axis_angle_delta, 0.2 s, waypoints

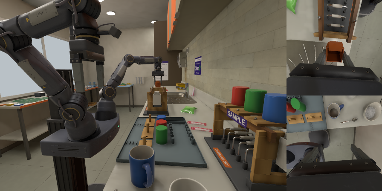R 260 -383 304, 0 0 -100, 0 -100 0, 110. L 434 580 217, -1 0 -100, -100 0 1, 50. Base. Camera 469 -768 341, -14 97 -18, 99 13 -3

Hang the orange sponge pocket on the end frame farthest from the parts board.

right position: 0.0 0.0 0.0
left position: 0.0 0.0 -2.9; rotation: 0.77 -0.54 0.34 0.2; gripper: 4.9
base: 0.0 0.0 0.0
